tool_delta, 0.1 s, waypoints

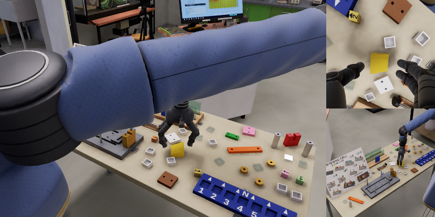R 71 666 803, -2 100 0, -100 -2 3, 83, tips 0 -53 177, 15 52 178, -15 52 178. Base. Camera 727, 1 53 85, 100 -2 0

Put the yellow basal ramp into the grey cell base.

R500499536500500500501t500500499i500500500m500500500 B500500500
